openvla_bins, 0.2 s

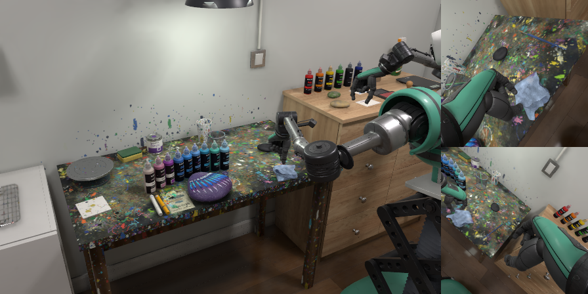R 548 -189 1488, -13 93 34, -68 -33 66, 25, tips 15 19 124, 15 75 126, 6 44 74, -10 40 66, -21 39 60. L 247 48 1514, 2 95 32, 6 32 -95, 12, tips 15 -28 124, 16 -67 125, 6 -43 74, -10 -40 66, -22 -39 59. Camera 812, 0 -89 -45

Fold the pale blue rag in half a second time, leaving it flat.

128 128 128 128 128 128 68 128 128 128 128 128 128 128 128 128 128 128 128 128 128 128 128 128 128 128 128 128 40 128 128 128 128 128 128 128 128 128 128 128 128 128 128 128
